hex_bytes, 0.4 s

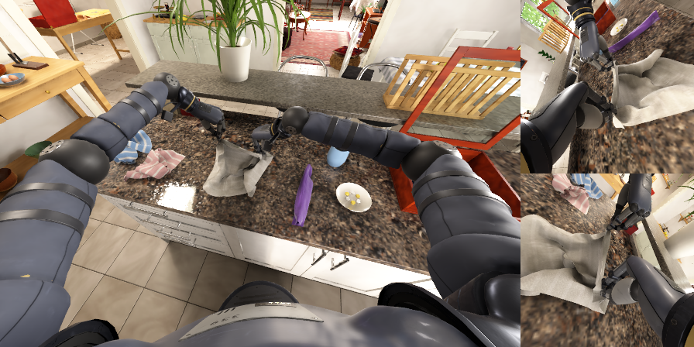R 2 465 471, 0 99 10, -79 -6 62, 0, tips 13 39 125, 25 47 125, 5 50 126, -10 43 56, -22 42 51. L -162 434 526, 6 99 11, -100 5 5, 0, tips 16 -47 123, 26 -51 126, 5 -41 122, -10 -43 56, -22 -41 51. Base. Head -6 52. Camera 546, 0 78 62, 100 0 0

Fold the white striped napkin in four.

72D80E87781B83A741FFF8008008008008008008008008008008008008008008007377BA8D280979967CFFF800800800800800800800800800800800800800800800800800800800800
